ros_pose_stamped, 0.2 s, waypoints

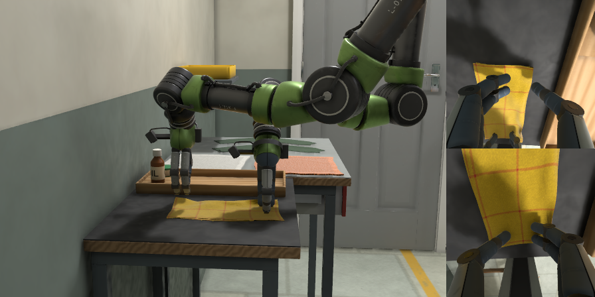R 406 3 823, 0 0 -100, 10 -100 0, 33, tips 0 -25 145, 12 25 147, -12 25 147. L 598 -21 850, 0 1 -100, 5 -100 -1, 34, tips 0 26 146, 12 -25 147, -12 -25 147. Base. Camera 316 1102 1154, 16 -97 -19, -99 -17 -1
right_pose: {position: {x: 0.4056, y: 0.0026, z: 0.8232}, orientation: {x: 0.999, y: 0.049, z: 0.001, w: 0.002}}
right_gripper: {position: 0.0330}
right_thumb: {thumb_x: 0.0000, thumb_y: -0.0250, thumb_z: 0.1451}
right_index: {index_x: 0.0115, index_y: 0.0251, index_z: 0.1466}
right_middle: {middle_x: -0.0115, middle_y: 0.0252, middle_z: 0.1469}
left_pose: {position: {x: 0.5983, y: -0.0214, z: 0.8504}, orientation: {x: -1.000, y: -0.024, z: 0.000, w: 0.003}}
left_gripper: {position: 0.0339}
left_thumb: {thumb_x: 0.0000, thumb_y: 0.0262, thumb_z: 0.1457}
left_index: {index_x: 0.0115, index_y: -0.0248, index_z: 0.1468}
left_middle: {middle_x: -0.0115, middle_y: -0.0247, middle_z: 0.1467}
base: {forward: 0.0000, left: 0.0000, turn_left: 0.000}

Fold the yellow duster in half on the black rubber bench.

right_pose: {position: {x: 0.4069, y: -0.0238, z: 0.8416}, orientation: {x: 0.999, y: 0.032, z: 0.000, w: 0.002}}
right_gripper: {position: 0.0342}
right_thumb: {thumb_x: 0.0000, thumb_y: -0.0260, thumb_z: 0.1451}
right_index: {index_x: 0.0115, index_y: 0.0252, index_z: 0.1467}
right_middle: {middle_x: -0.0115, middle_y: 0.0259, middle_z: 0.1472}
left_pose: {position: {x: 0.5984, y: -0.0213, z: 0.8505}, orientation: {x: -1.000, y: -0.024, z: 0.000, w: 0.003}}
left_gripper: {position: 0.0343}
left_thumb: {thumb_x: 0.0000, thumb_y: 0.0257, thumb_z: 0.1455}
left_index: {index_x: 0.0115, index_y: -0.0249, index_z: 0.1464}
left_middle: {middle_x: -0.0115, middle_y: -0.0247, middle_z: 0.1469}
base: {forward: 0.0001, left: 0.0000, turn_left: 0.000}
